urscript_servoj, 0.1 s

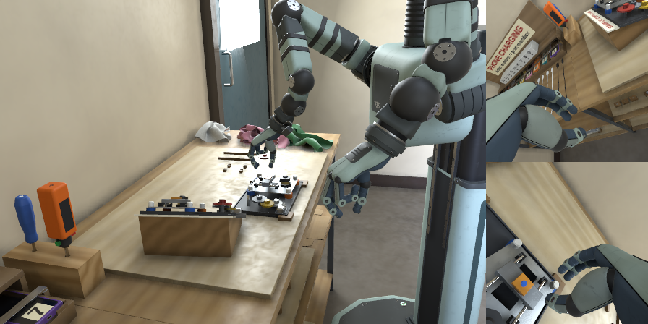R joints 126 10 45 132 65 19 46, 423 -147 83, -3 1 -100, 91 -41 -3, 30, tips 13 18 104, 20 61 106, 5 60 106, -8 34 55. L joints 165 10 -55 133 -36 -5 -42, 367 401 201, -1 -1 -100, -100 0 1, 20, tips 12 -23 104, 20 -56 106, 5 -55 105, -8 -34 55. Torso joints 683. Base. Camera 595 1012 527, -9 -93 -35, -99 12 -6
servoj([2.2077, 0.1793, 0.7801, 2.2981, 1.1357, 0.3340, 0.8087]) # right
rq_move(159) # right
set_thumb([0.013, 0.018, 0.104]) # right
set_index([0.020, 0.061, 0.106]) # right
set_middle([0.005, 0.060, 0.106]) # right
set_ring([-0.008, 0.034, 0.055]) # right
servoj([2.8821, 0.1668, -0.9545, 2.3180, -0.6248, -0.0948, -0.7270]) # left
rq_move(192) # left
set_thumb([0.012, -0.023, 0.104]) # left
set_index([0.020, -0.056, 0.106]) # left
set_middle([0.005, -0.055, 0.105]) # left
set_ring([-0.008, -0.034, 0.055]) # left
set_torso([0.683])
set_base([0.000, 0.000, 0.0000])

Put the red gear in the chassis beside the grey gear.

servoj([2.2376, 0.3841, 0.6657, 2.3359, 1.0522, 0.4479, 0.5766]) # right
rq_move(158) # right
set_ring([-0.009, 0.034, 0.055]) # right
servoj([2.8820, 0.1678, -0.9553, 2.3172, -0.6249, -0.0950, -0.7278]) # left
rq_move(191) # left
set_thumb([0.012, -0.023, 0.105]) # left
set_middle([0.005, -0.056, 0.105]) # left
set_base([0.000, 0.000, 0.0003])
